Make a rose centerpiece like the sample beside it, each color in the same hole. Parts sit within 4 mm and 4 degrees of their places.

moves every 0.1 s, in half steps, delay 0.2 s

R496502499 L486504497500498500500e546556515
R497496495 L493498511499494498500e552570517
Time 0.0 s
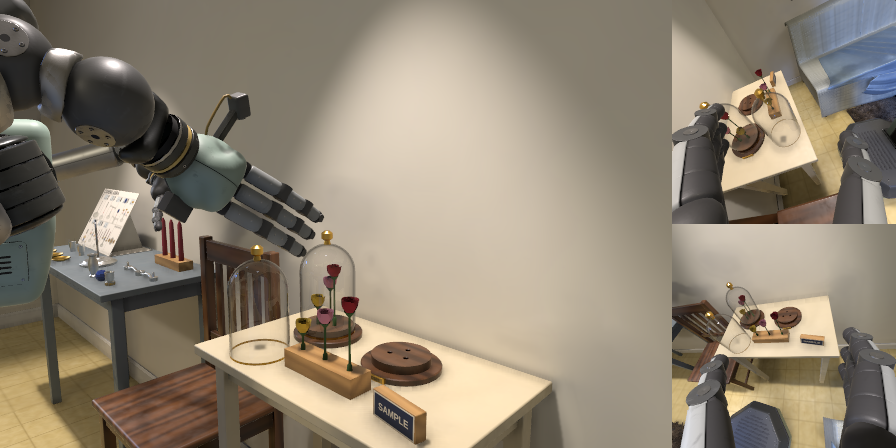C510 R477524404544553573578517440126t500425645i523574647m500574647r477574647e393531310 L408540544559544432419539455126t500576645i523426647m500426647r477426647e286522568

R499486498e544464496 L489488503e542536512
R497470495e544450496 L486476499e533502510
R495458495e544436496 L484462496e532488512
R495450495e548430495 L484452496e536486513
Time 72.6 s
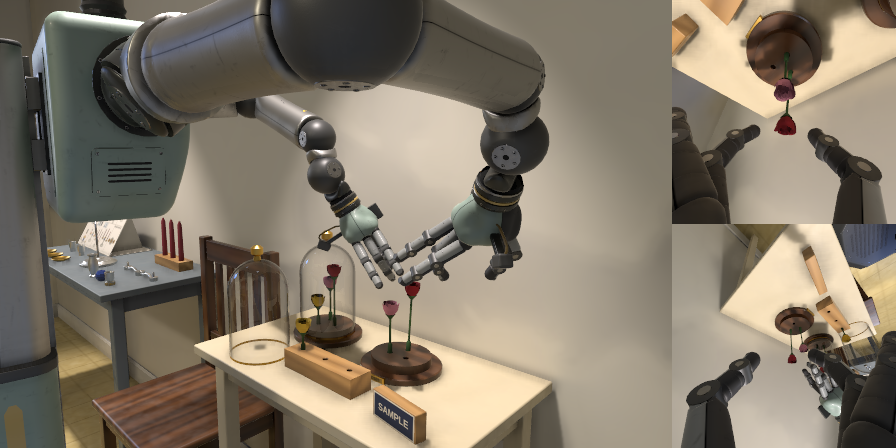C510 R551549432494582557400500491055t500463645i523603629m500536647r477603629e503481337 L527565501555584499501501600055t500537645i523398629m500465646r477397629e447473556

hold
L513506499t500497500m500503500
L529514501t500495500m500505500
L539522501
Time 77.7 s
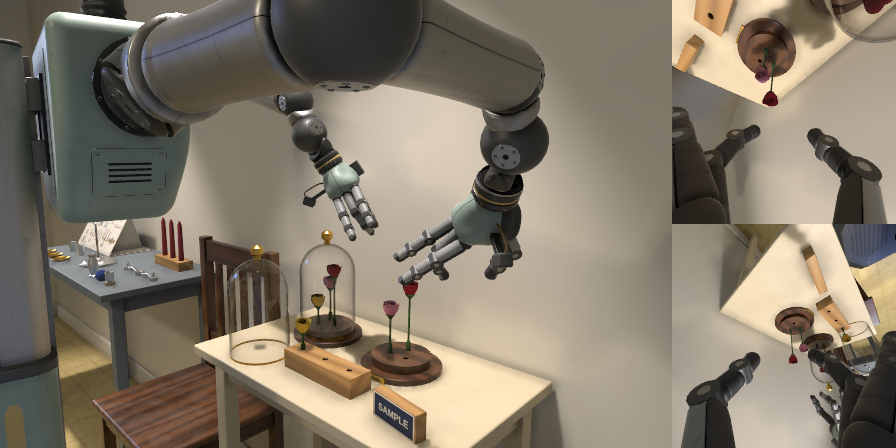C510 R551549432494582557400500491055t500463645i523603629m500536647r477603629e503481337 L517542515556583493519496598054t500537645i523398630m500465646r477397629e430459569

L415438568512526501500e384474536
L412446573514528501500
L411452579516530502500
L408456581516530502500
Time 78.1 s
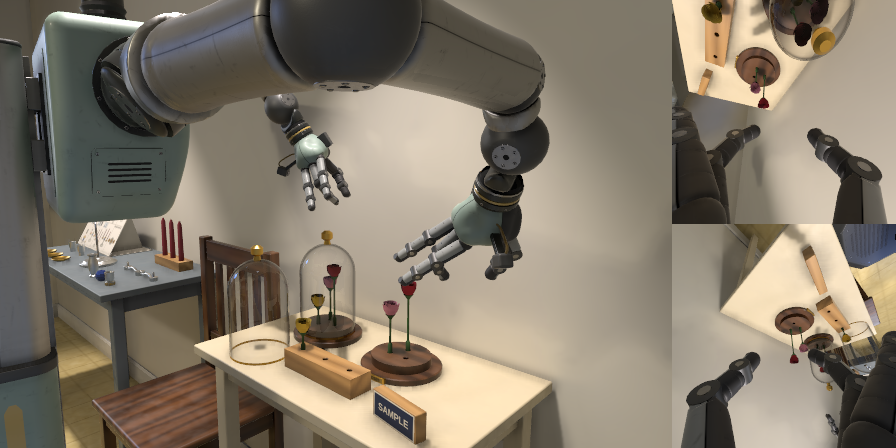C510 R551549432494582557400500491055t500463645i523603629m500536647r477603629e503481337 L499527529555583491536487592054t500537645i523399631m500465646r477397629e406451579

L411462579514528501500
L411464579514526501500e384522503
L410464581516526502500e392524494
L413466578514526503500e407530492
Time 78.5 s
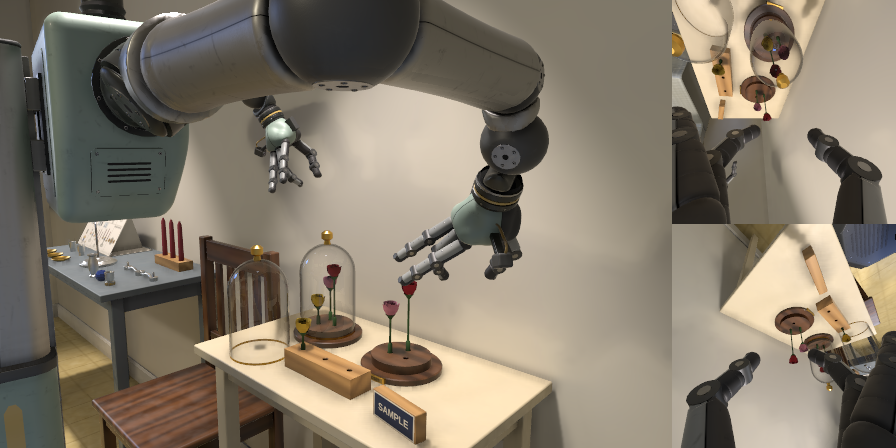C510 R551549432494582557400500491055t500463645i523603629m500536647r477603629e503481337 L480518546552585488555477580054t500537645i523399631m500465646r477397629e378454584

L416466574514526503500
L429472563512522501500
L447478549508516502500
L468488529506510501500
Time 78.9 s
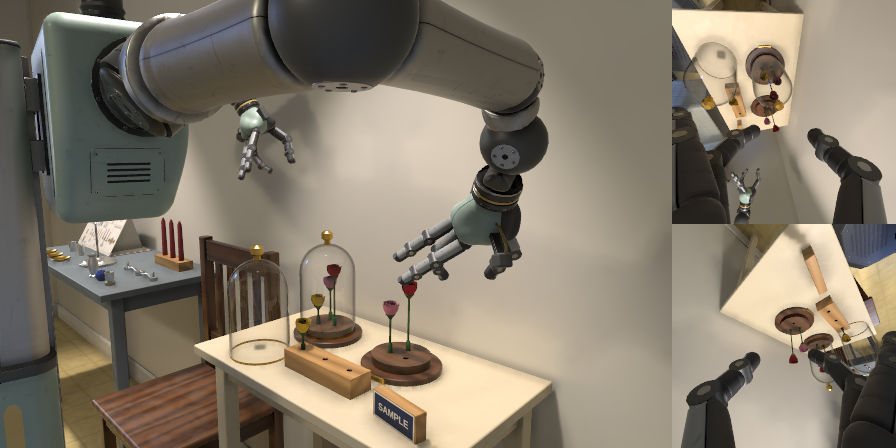C510 R551549432494582557400500491055t500463645i523603629m500536647r477603629e503482337 L464512560550586487568470567054t500537645i523399631m500465646r477397629e356460582

L487494511
hold
hold
hold
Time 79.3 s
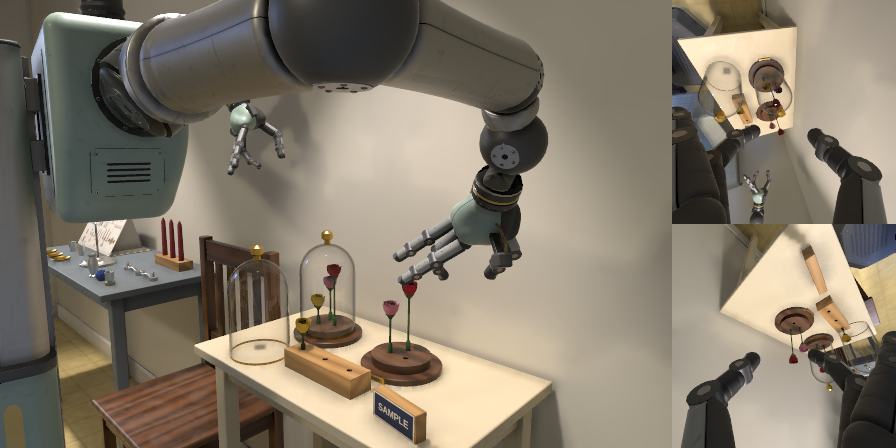C510 R551549432494582557400500491055t500463645i523603629m500536647r477603629e503482337 L456509568549586487573468560054t500537645i523399631m500465646r477397629e350464581

hold
hold
R496500501
R491510510500498500500
R481526528500496502500
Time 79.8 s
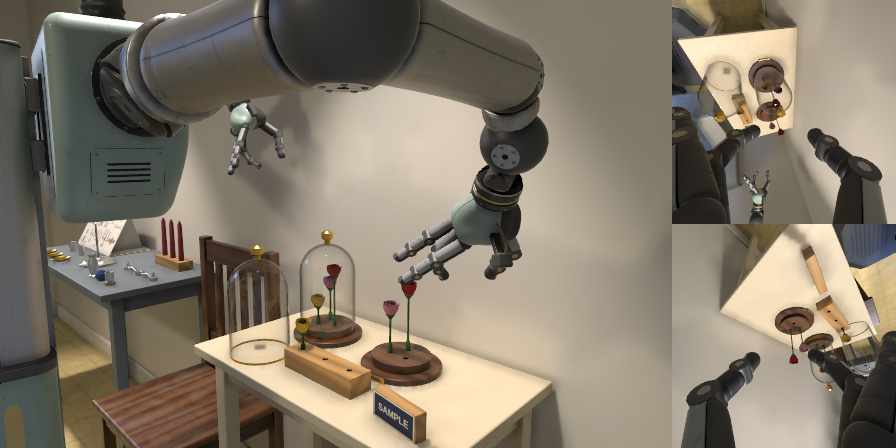C510 R551549432495582557400500491055t500463645i523603629m500536647r477603629e503482337 L456509567549586487573468560054t500537645i523399631m500465646r477397629e350464581

R465542549499494504500
R450556570499492504500e533544533
R434566587499490504500e539550544
R420564600500486502500e545554558
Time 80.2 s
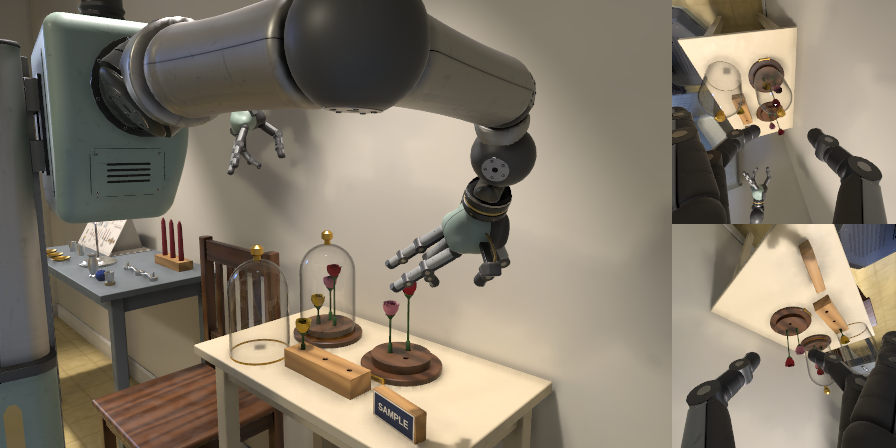C510 R547554438492582557401498488055t500463645i523603629m500536647r477603629e506487340 L456509567549586487573468560054t500537645i523399631m500465646r477397629e350464581

R400566607500482502500e547558569
R389558609500480500500e545556577
R381550601500480500500e542550582
R377542591500480498500e538544588
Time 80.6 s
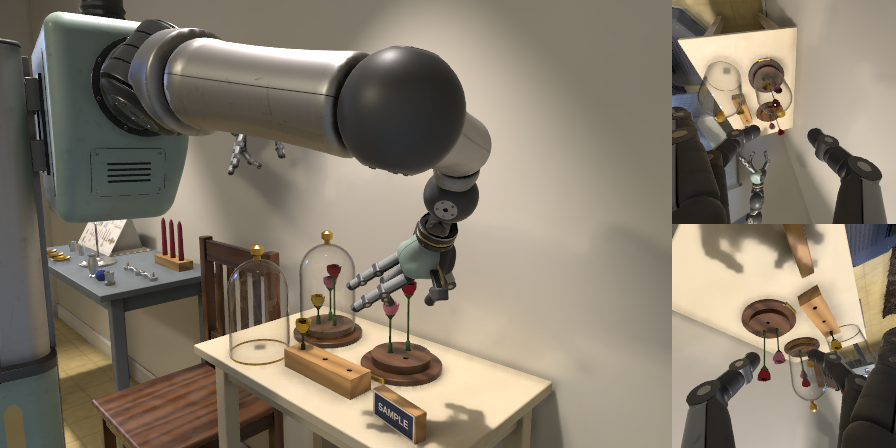C510 R530569460484582555403496478055t500463645i523603629m500536647r477603629e515498352 L456509567548587487573468560054t500537645i523399631m500465646r477397629e350464581

R383532576499482496500e532538586
R393524560499482494500e528526581
R407518545501484494500e521518567
R427512530501488496500e513514555
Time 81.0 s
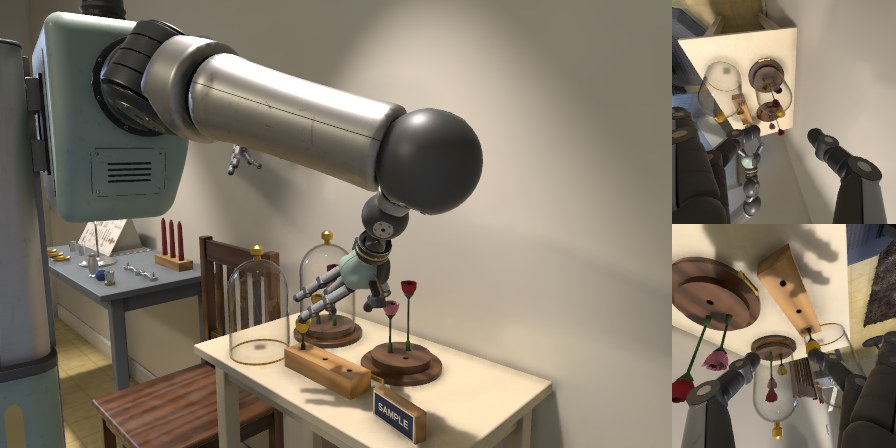C510 R505579480477583551407497464055t500463645i523603629m500536647r477603629e523508370 L456509568549587487573468560054t500537645i523399631m500465646r477397629e350464581

R449506516500492498500e509508539
R474502506500494498500
R492500500500498500500
hold
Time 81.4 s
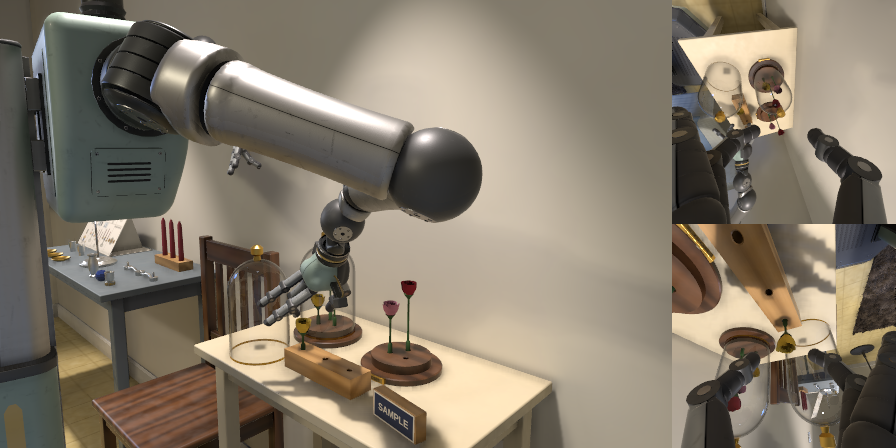C510 R488582488475583549411500455055t500463645i523603629m500536647r477603629e527511382 L456509568549586487573468560054t500537645i523399631m500465646r477397629e350464581

hold
hold
hold
R501498496
hold
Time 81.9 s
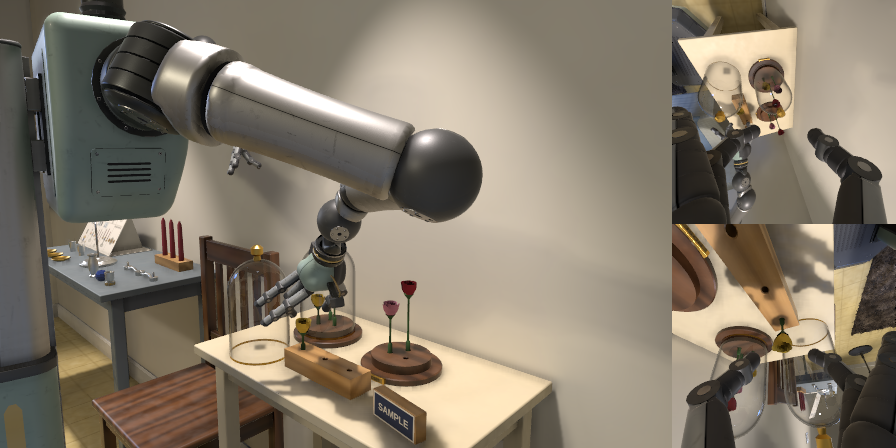C510 R487583488475583549411500454055t500463645i523603629m500536647r477603629e527511383 L456509568549586487573468560054t500537645i523399631m500465646r477397629e350464581

hold
R491510512t500501500m500499500
R483524527t500504500m500496500
R481532535t500505500m500495500
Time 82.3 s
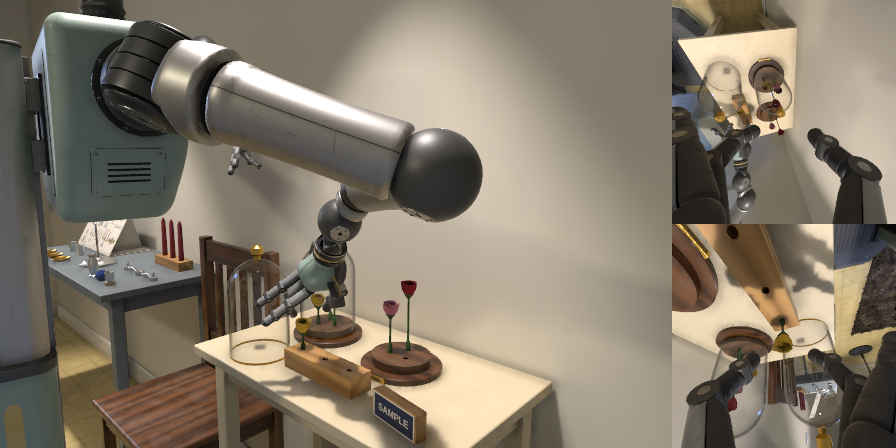C510 R488583489475583549411500454055t500463645i523603629m500536647r477603629e527511383 L456509568549586487573468560054t500537645i523399631m500465646r477397629e350464581

R483534535t500505500m500495500
R488532524t500505500m500495500
R491528512t500505500m500495500
R495516505t500505500m500495500
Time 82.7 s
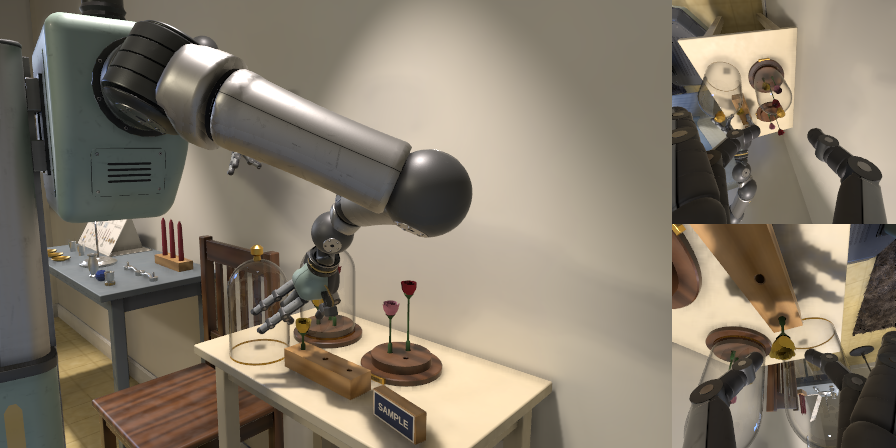C510 R484590496474583549411500454047t500467645i523603629m500531647r477603629e527516391 L456509568549586487573468560054t500537645i523399631m500465646r477397629e350464581

Rt500505500m500495500
Rt500506500m500495500
Rt500506500m500495500
Rt500505500m500495500
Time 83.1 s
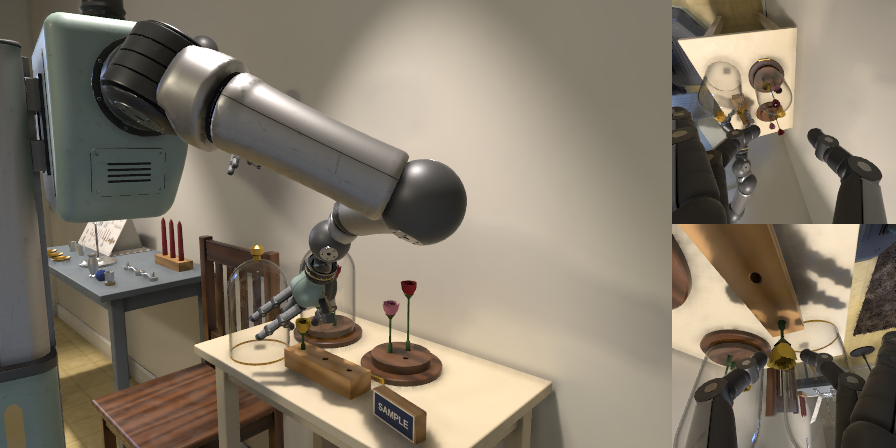C510 R483593498474583549411500454037t500471645i523603629m500526647r477603629e526519393 L456509568549586487573468560054t500537645i523399631m500465646r477397629e350464581

Rt500502499m500497499
Rt500504498i500497502m500492497r500498501
Rt500507497i500494505m500487495r500494505
Ri500494505m500488496r500494505
Rt500508498i500494505m500489497r500494505
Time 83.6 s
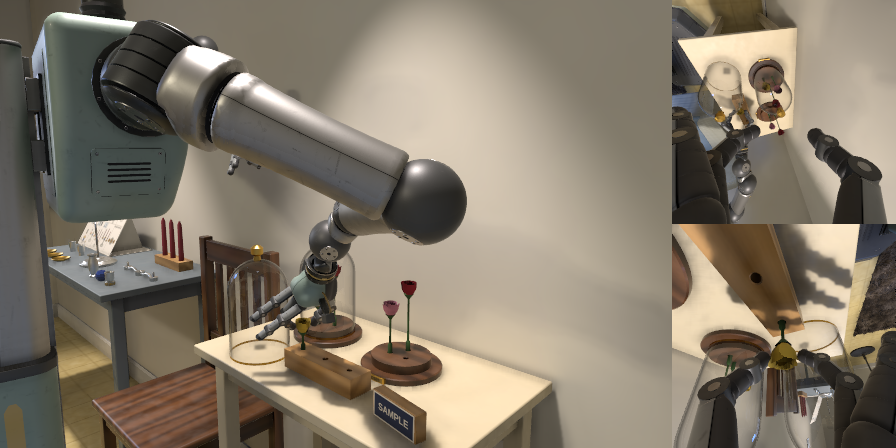C510 R483593498475583549411500454030t500475645i523601630m500523646r477601630e526519393 L456509568549586487573468560054t500537645i523399631m500465646r477397629e350464581

Ri500494505r500494505
R499486498i500493505r500493505
R499470498i500493504r500493505
R500450498i500493504r500493504
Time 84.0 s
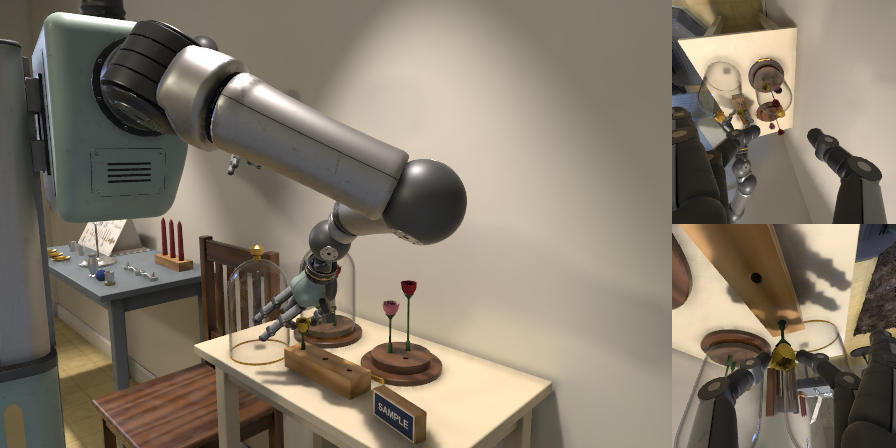C510 R483593498475583549411500454027t500476644i523595635m500521646r477595635e526519393 L456509568549586487573468560054t500537645i523399631m500465646r477397629e350464581

R502432499i500493504r500493504
R513416497i500493504
R526414494i500493504r500494503e519444496
R551422492500506500500
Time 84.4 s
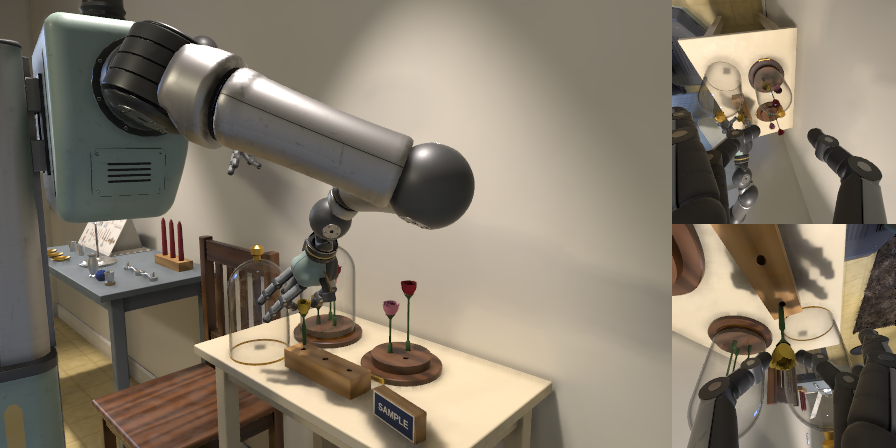C510 R484581497475583549411500454026t500477644i523586641m500521646r477586641e528514393 L456509568549586487573468560054t500537645i523399631m500465646r477397629e350464581

R572434491500510500500i500495502r500495502
R583442489500512500500m500490497r500496502
R588448486500512500500
R590450487500512500500
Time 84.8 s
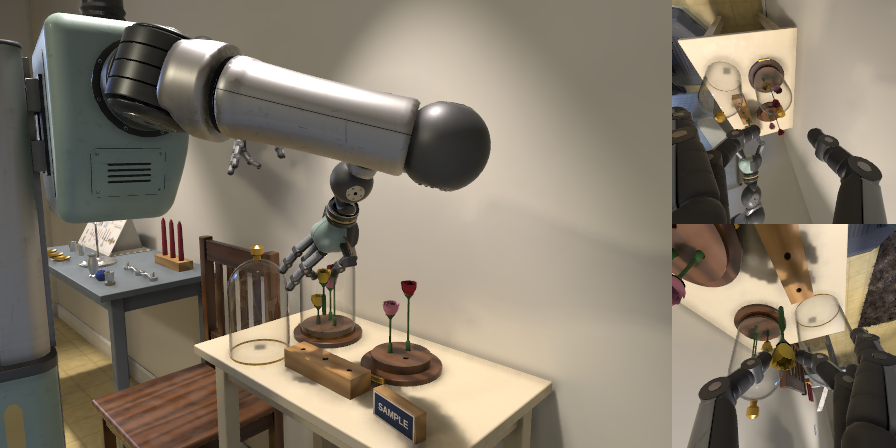C510 R496565496477583550409500459026t500477644i523579645m500521646r477580644e531503389 L456509568549586487573468560054t500537645i523399631m500465646r477397629e350464581

R591450489500512500500
R591450489500512500500
R587458488500512500500
R585484488500512500500
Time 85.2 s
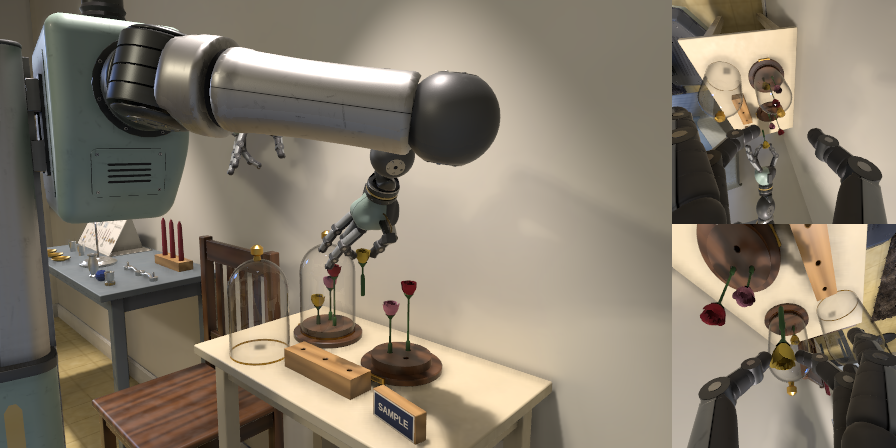C510 R517554493482583552405500468025t500477644i523578645m500520646r477579645e531496383 L456509568549586487573468560054t500537645i523399631m500465646r477397629e350464581

R579516488500510498500
R553554492500506498500
R524580496e497526503
R505592497
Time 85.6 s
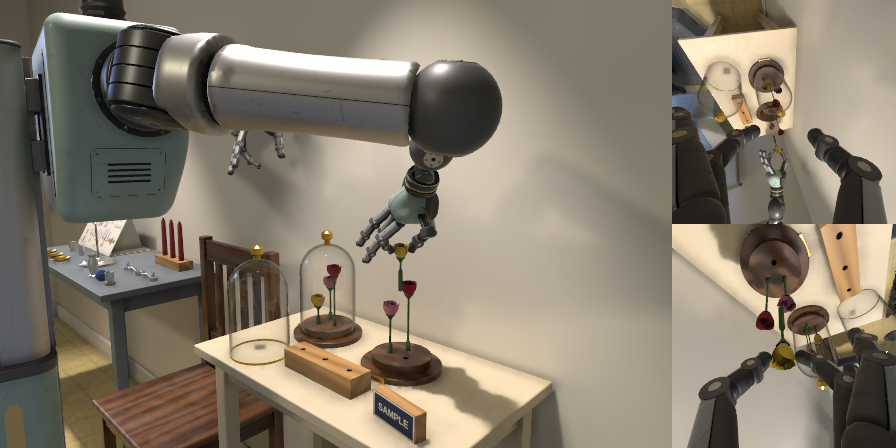C510 R534553491486583554403500475025t500477644i523578645m500520646r477578645e531494380 L456509568549586487573468560054t500537645i523399631m500465646r477397629e350464581

R499592498
R499586498
R497578497
R497560497
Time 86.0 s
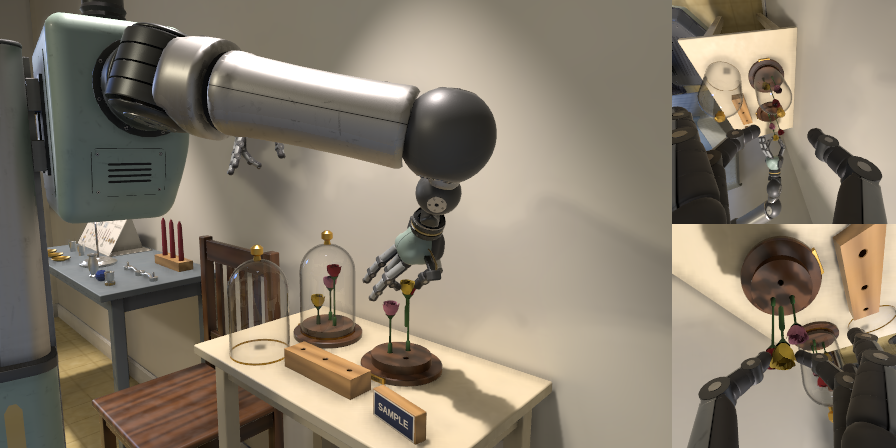C510 R536573491486583554403500475025t500477644i523578645m500520646r477578645e530500381 L456509568549586487573468560054t500537645i523399631m500465646r477397629e350464581

R499542498
R499520498
hold
hold
